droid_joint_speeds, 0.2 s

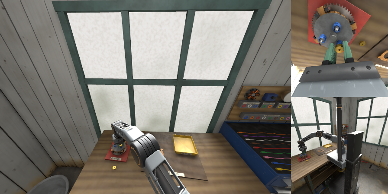R joints -39 60 57 0 63 -170, 530 383 95, 0 1 -100, 48 -88 0, 22. Torso joints 574. Base. Camera 31 170 771, 89 3 -46, 4 -100 0

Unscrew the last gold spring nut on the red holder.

[0.00, 0.00, 0.00, 0.00, 0.00, 0.00, 0.65, 0.000, 0.000, 0.000, 0.00]
